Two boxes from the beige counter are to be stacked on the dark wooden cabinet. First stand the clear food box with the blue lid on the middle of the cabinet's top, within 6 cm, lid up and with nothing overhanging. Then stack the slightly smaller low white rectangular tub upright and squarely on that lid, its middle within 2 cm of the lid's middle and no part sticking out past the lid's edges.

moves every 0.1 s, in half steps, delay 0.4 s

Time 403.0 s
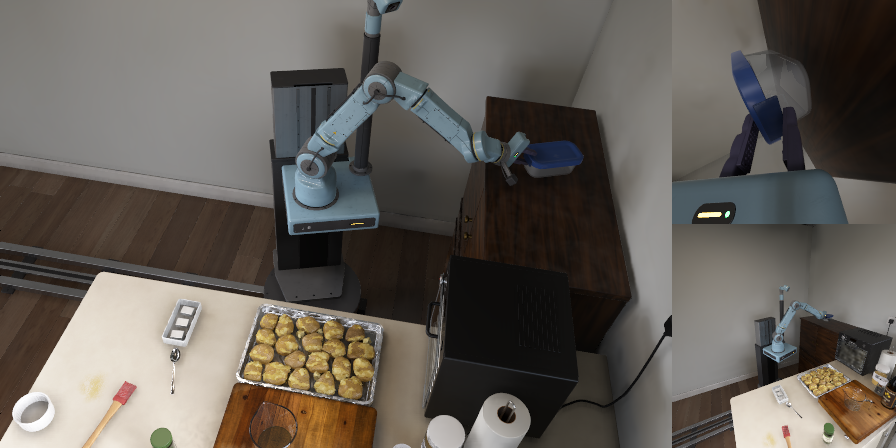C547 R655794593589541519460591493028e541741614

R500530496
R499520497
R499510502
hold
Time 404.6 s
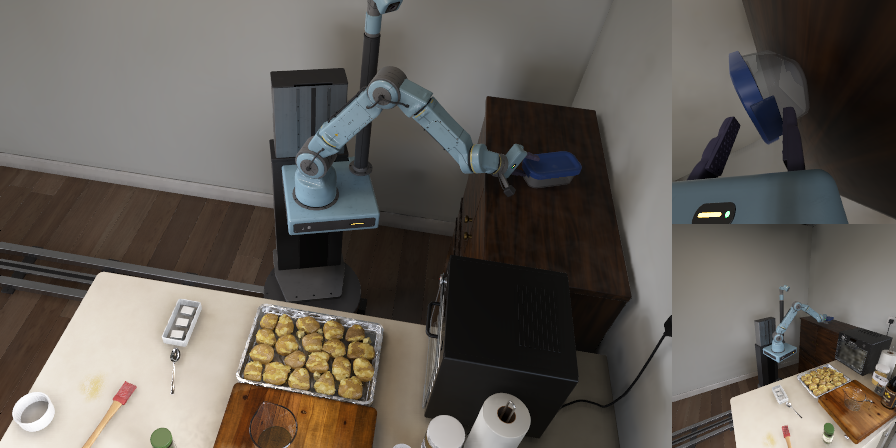C547 R655803590590540518461592492053e544744612

R460478492
R474486493
R488494497
hold
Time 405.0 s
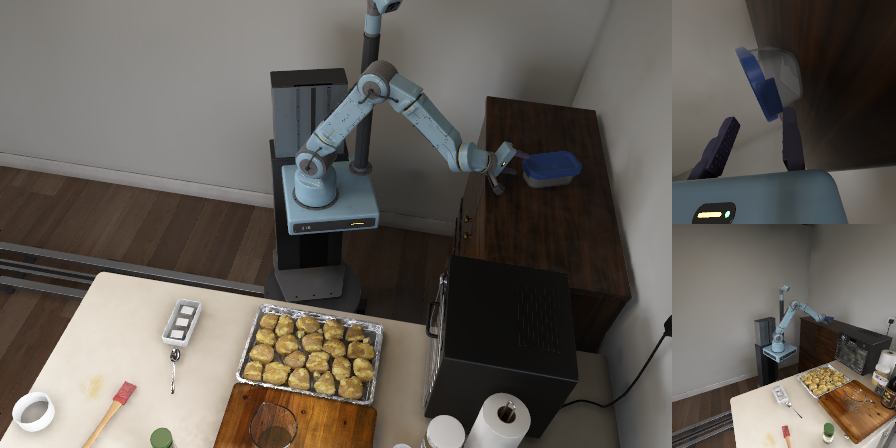C547 R645799589590540518461592492053e537740612

hold
hold
R496490491498500499497
R491476480496502500491
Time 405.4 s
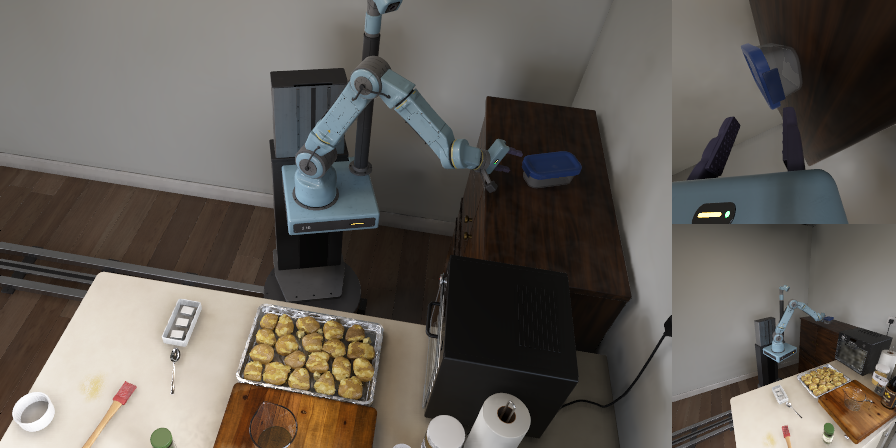C547 R640796587590540518461592492053e531737613

R483460466495504501500
R475448452492504502492
R466438437489506503500
R456434426489508503493
R449436422486510503500
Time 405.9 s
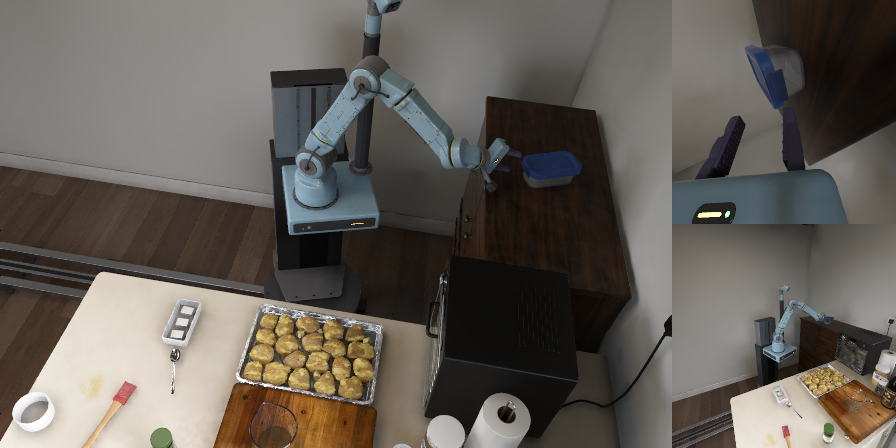C547 R639794585590540517461592491044e530737614

R444444419485510505496
R441450420485510505500
R438456418485510505500
R434462416485510505500
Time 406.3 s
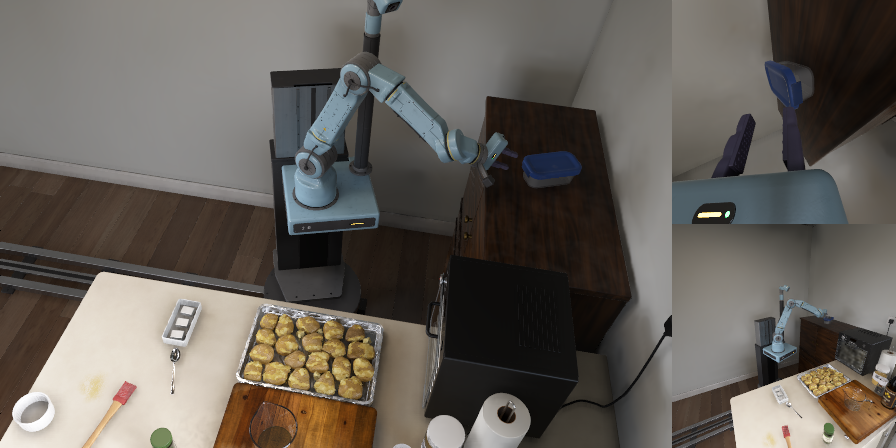C547 R632781573590543510459590486031e524734614

R432468416487510506500
R429474417486510508500
R427478416484512507497
R422480417484512507497
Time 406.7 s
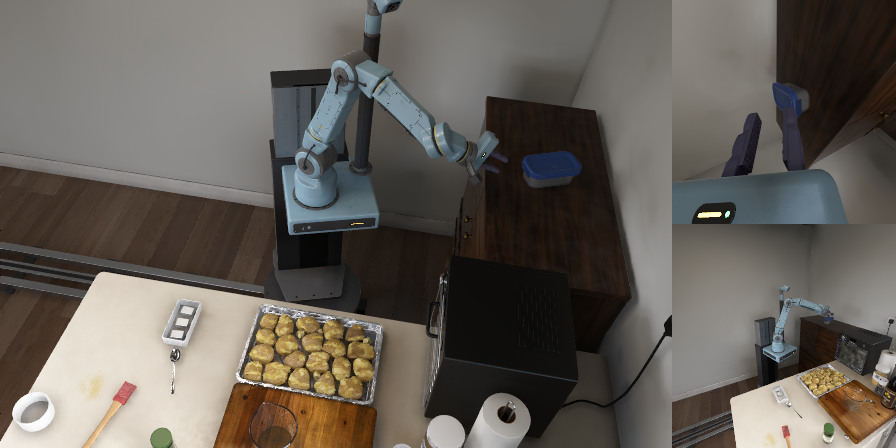C547 R619770555589546498454586479027e517732614

R421484422486512508500
R420490423486512508500
R416494426485510510500
R411496427485512510500
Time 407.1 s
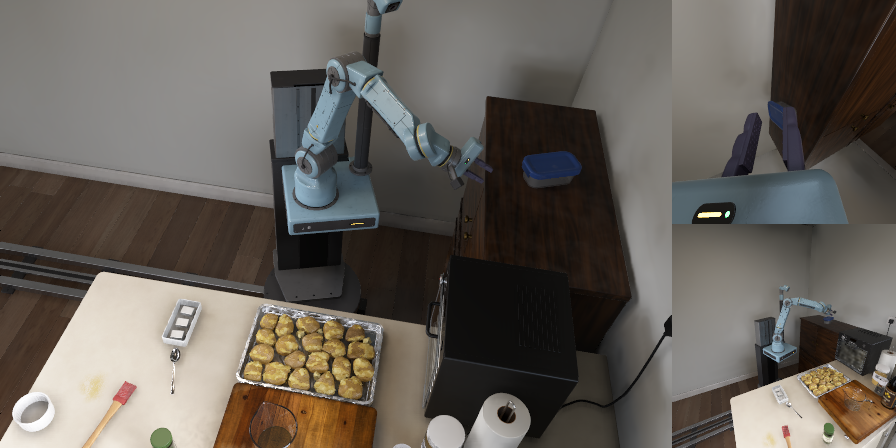C547 R603764536586550485448581474024e514732611

R408500432487512511500
R406504436487512511500
R405506440488512512500
R399510443488512512500
